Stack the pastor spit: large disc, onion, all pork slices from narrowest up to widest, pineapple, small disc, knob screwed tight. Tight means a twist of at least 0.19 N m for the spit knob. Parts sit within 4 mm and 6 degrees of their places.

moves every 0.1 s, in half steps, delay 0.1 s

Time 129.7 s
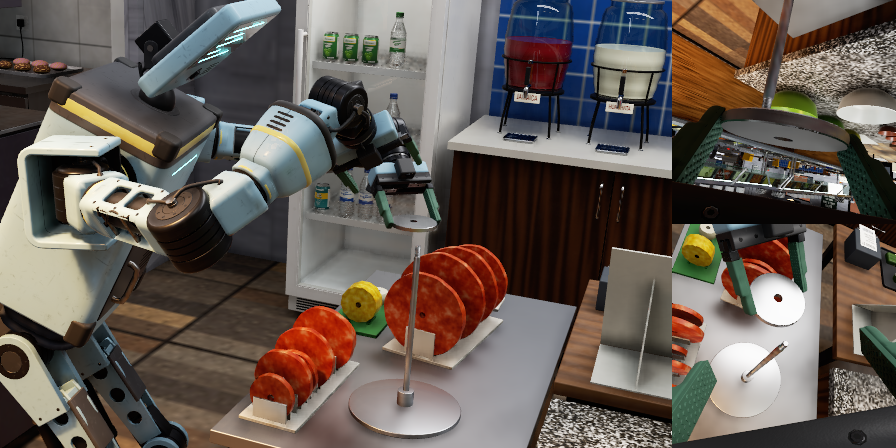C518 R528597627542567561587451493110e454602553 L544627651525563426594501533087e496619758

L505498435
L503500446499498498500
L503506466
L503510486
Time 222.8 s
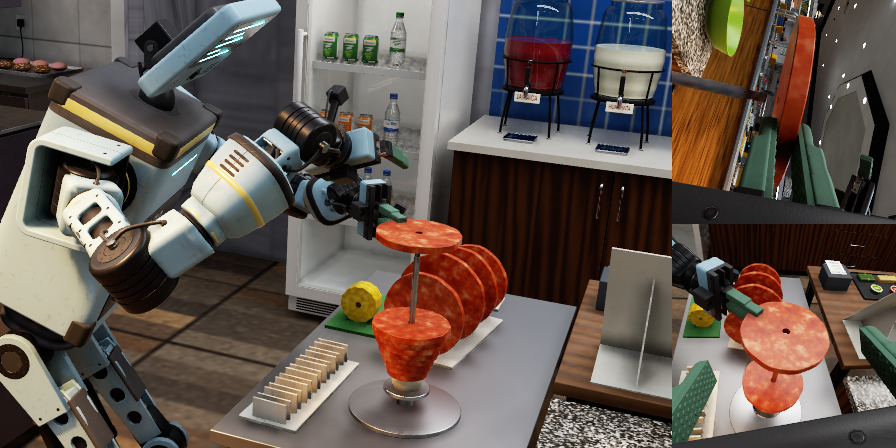C518 R520591608550543575586463464110e437614541 L539628651545501411501400500013e483649768

L500514500499500498500
L500532500
L500546500
L500550500
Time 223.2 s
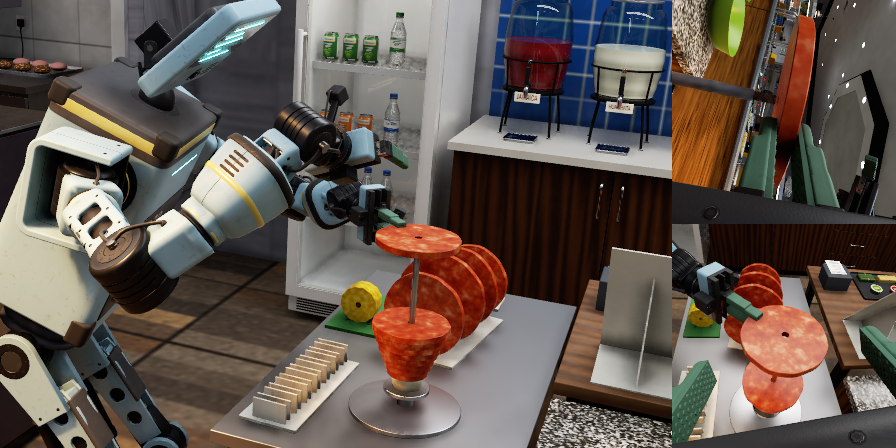C518 R520591607550543575586463464110e437614541 L539631651545500411500400500013e482651768

L498568501
L498588501
L500600500
L500600500
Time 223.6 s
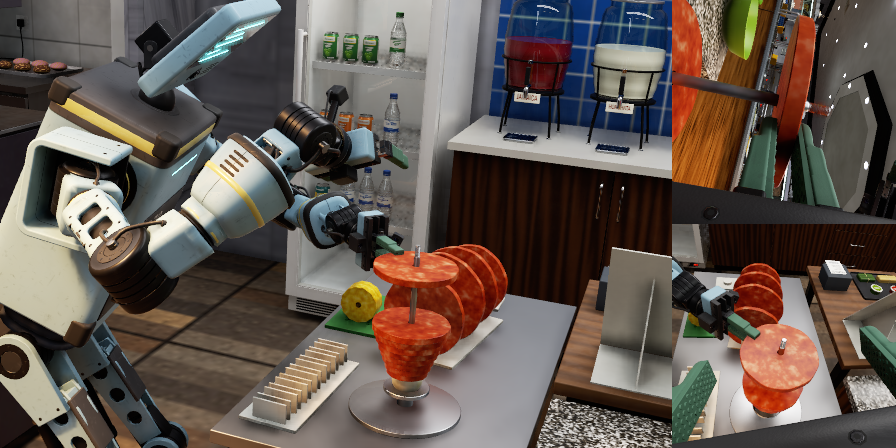C518 R520591607550543575586463464110e437614541 L539646651545500411500400500013e478657768

L498582501
L498560501500500500514
L500528500500500500508
L500512500
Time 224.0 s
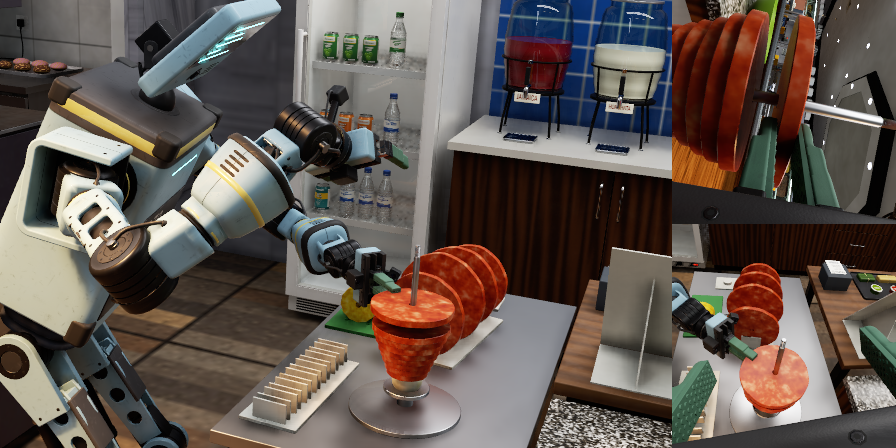C518 R520591607550543575586463464110e437614541 L539664651545500411500400500018e474662767

hold
hold
hold
L490498522
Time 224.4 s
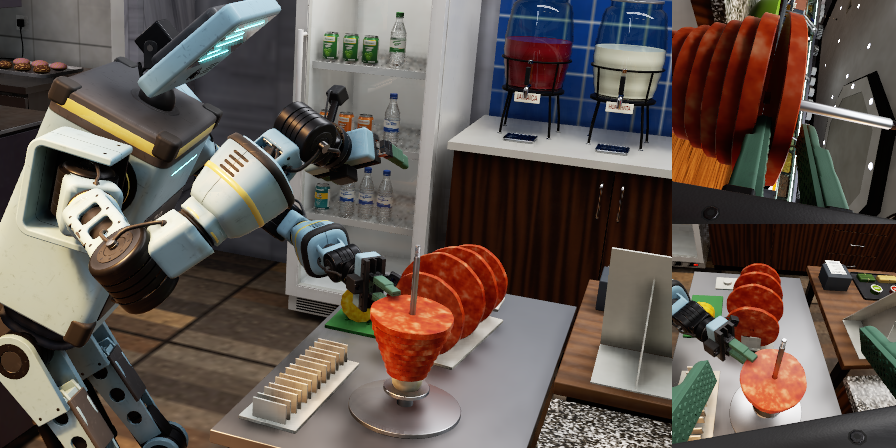C518 R520591607550543575586463464110e437614541 L539666650545500411500400500021e474662767

L479498544501500502511
L477500553500498511500
L482506554500494522500
L493498560500484537500
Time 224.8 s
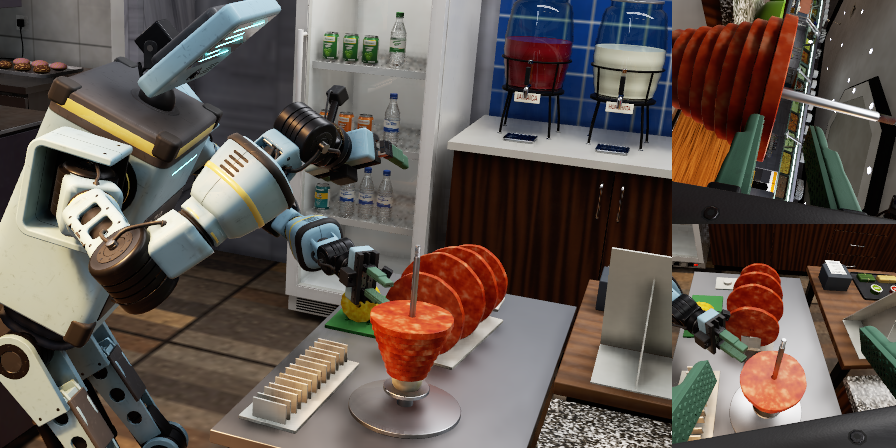C518 R520591608550543575586463464110e437614541 L535666659546503411506400500032e471662774

L506494569500476550500
L515492576497472554500
L523490579497468554500
L526488580497466554500
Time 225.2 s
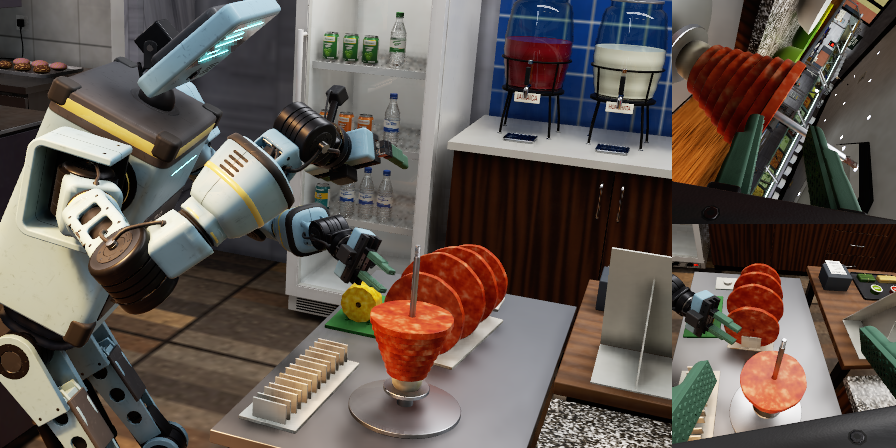C518 R520591607550543575586463464110e437614541 L537665675557521421541409506032e461667780

L528486581493464551500
L531484583493462551500
L533486582493462551500
L533484582493462549500
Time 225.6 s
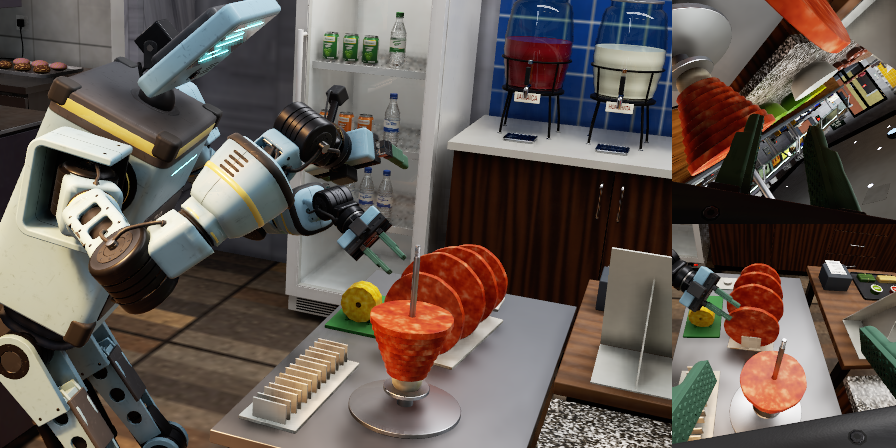C518 R520591607550543575586463464110e437614541 L543662694564542436569432525032e458668782

L531486583491462550500
L531488583491462550500
L533492582493460549500
L534498579494460548500
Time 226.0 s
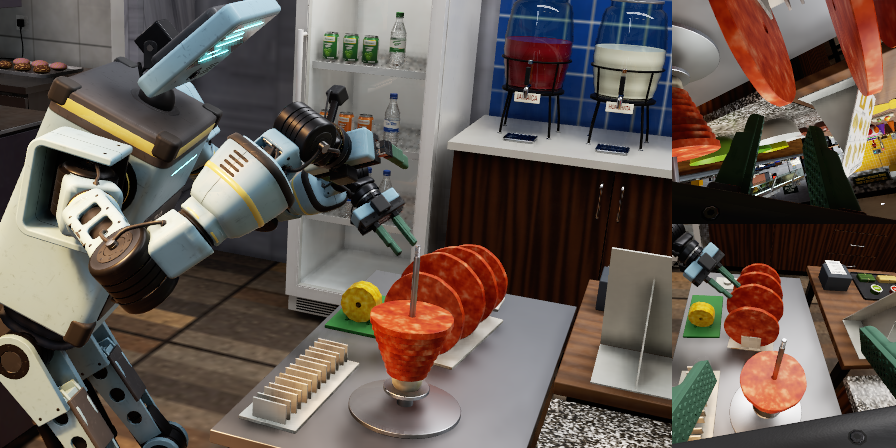C518 R520591608550543575586463464110e437614541 L549659712561562450578464551032e463662784

L537506576496460547500
L540516574497456545500
L541524570499454539500
L535528557500460530500
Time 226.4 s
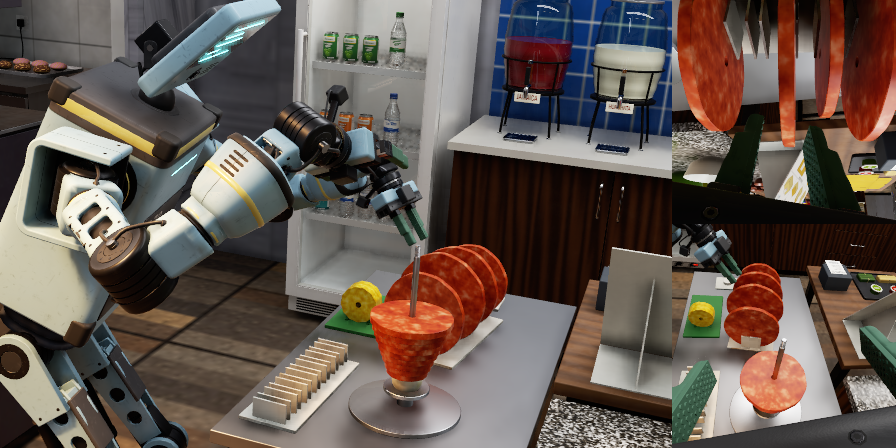C518 R520591607550543575586463464110e437614541 L557662728549580465566492575032e471655782

L529526542502468521500
L516516523503482512500
hold
hold
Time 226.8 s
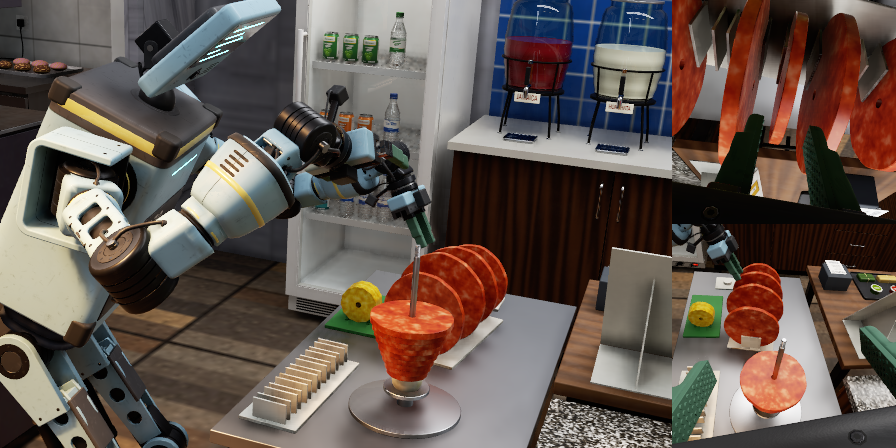C518 R520591607550543575586463464110e437614541 L562666736542587474551500586032e476652779

hold
L506518499
L512538497500498500500
L519554490
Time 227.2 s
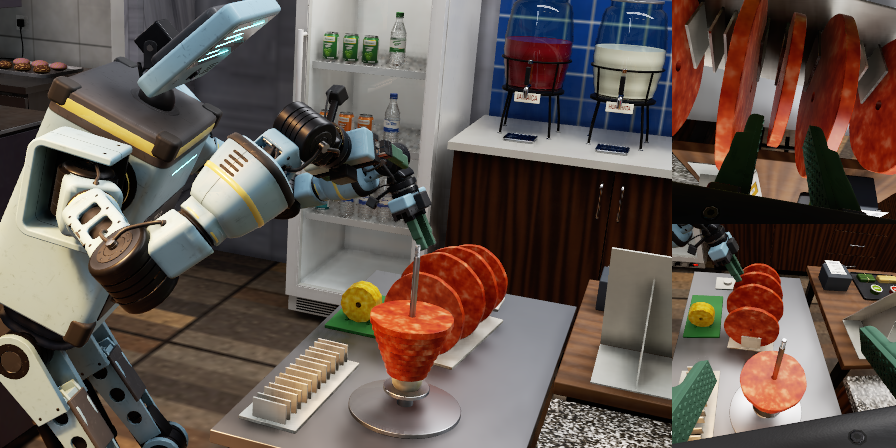C518 R520591607550543575586463464110e437614541 L563669736543587475551500586032e475652779

L528558484
L528554484
L521540489
L510524493
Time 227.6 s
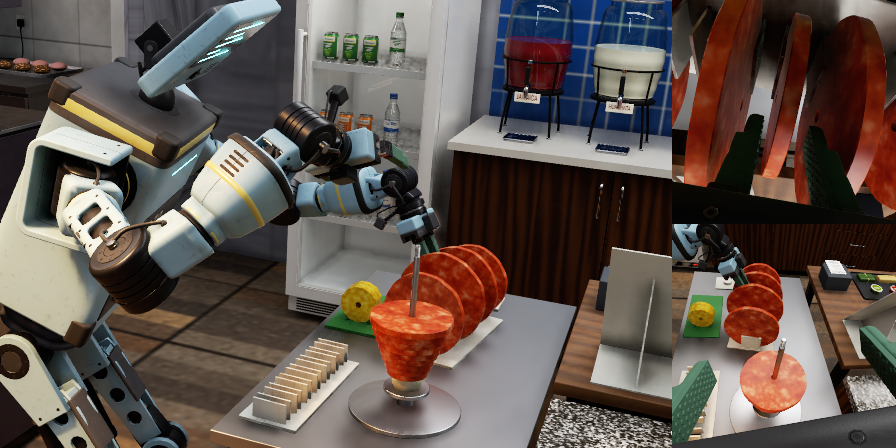C518 R520591607550543575586463464110e437614541 L568680732542587475550500586032e476655775

hold
L500500500
L500500500499500498468
hold
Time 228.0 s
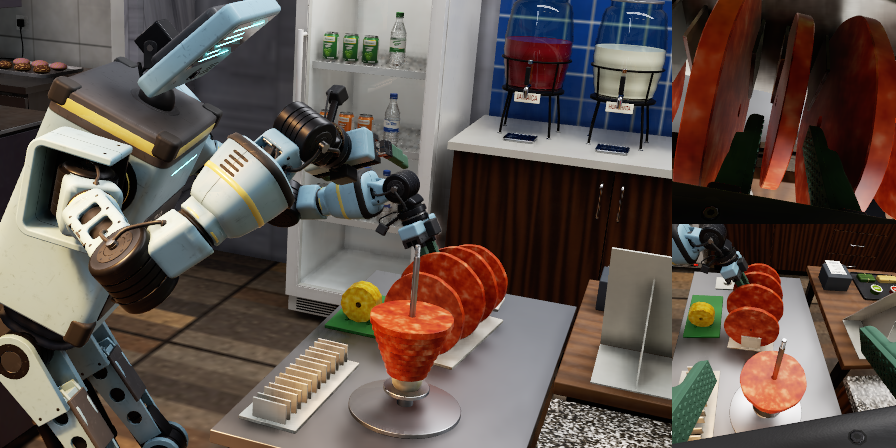C518 R520591608550543575586463464110e437614541 L569682732543587475550500586032e476655774

hold
hold
hold
hold
L500472500
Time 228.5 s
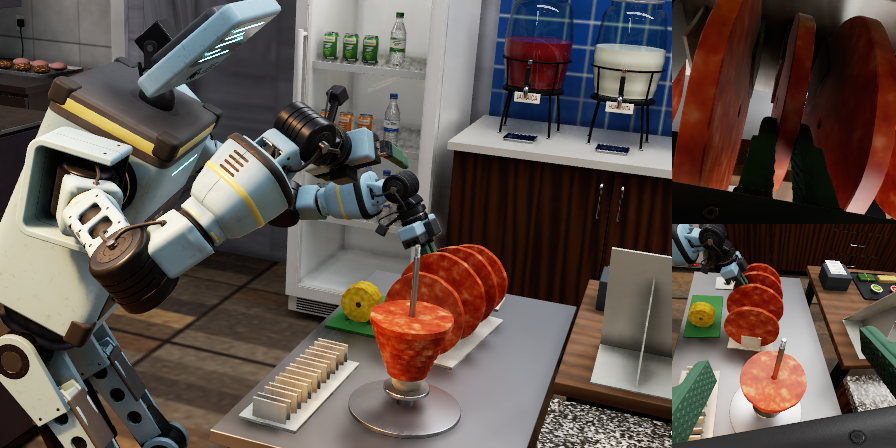C518 R520591607550543575586463464110e437614541 L569682732543587475550500586013e476656774

L500440500e516484497
L502416499
L503408497499502492500
L511394489493508475500
